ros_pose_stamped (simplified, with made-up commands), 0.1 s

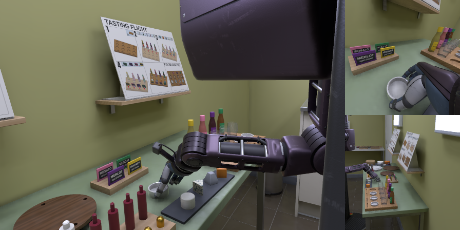R 414 -18 872, 29 44 -85, 83 -56 0, 38, tips 12 4 105, 13 73 105, 5 36 62, -9 34 56, -18 33 50. Base. Camera -114 217 1178, 87 -47 -18, -48 -87 -4
pose: {position: {x: 0.4135, y: -0.0177, z: 0.8715}, orientation: {x: -0.849, y: -0.452, z: -0.243, w: 0.131}}
gripper: {position: 0.0380}
thumb: {thumb_x: 0.0125, thumb_y: 0.0038, thumb_z: 0.1048}
index: {index_x: 0.0126, index_y: 0.0726, index_z: 0.1055}
middle: {middle_x: 0.0054, middle_y: 0.0364, middle_z: 0.0621}
ring: {ring_x: -0.0086, ring_y: 0.0337, ring_z: 0.0557}
little: {little_x: -0.0179, little_y: 0.0329, little_z: 0.0500}
base: {forward: 0.0000, left: 0.0000, turn_left: 0.000}

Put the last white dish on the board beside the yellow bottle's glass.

gripper: {position: 0.0203}
thumb: {thumb_x: 0.0134, thumb_y: 0.0205, thumb_z: 0.1037}
index: {index_x: 0.0135, index_y: 0.0554, index_z: 0.1034}
middle: {middle_x: 0.0054, middle_y: 0.0364, middle_z: 0.0591}
ring: {ring_x: -0.0086, ring_y: 0.0337, ring_z: 0.0537}
little: {little_x: -0.0179, little_y: 0.0329, little_z: 0.0480}
base: {forward: 0.0000, left: 0.0001, turn_left: 0.000}
